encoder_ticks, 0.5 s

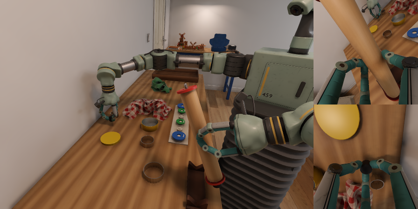R joints 91 69 -102 54 -113 98 -124, 465 -646 47, 0 1 -100, -19 -98 -1, 20, tips 0 -17 145, 16 9 145, -16 9 145. L joints 83 23 -78 99 -103 45 -111, 537 -130 227, 20 -86 -47, -98 -17 -10, 26, tips 0 47 146, 5 -6 143, -5 -6 143. Torso joints 322. Base. Camera 897 -1 513, -69 -56 -46, -64 77 3
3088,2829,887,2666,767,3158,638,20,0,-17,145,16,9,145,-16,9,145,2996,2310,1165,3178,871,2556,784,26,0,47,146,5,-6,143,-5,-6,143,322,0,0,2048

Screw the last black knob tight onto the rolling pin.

3249,2824,870,2806,719,3347,552,5,0,5,132,-12,-7,124,13,-8,124,3002,2243,1163,3091,887,2556,752,23,0,18,138,-18,10,122,18,10,122,322,0,0,2048
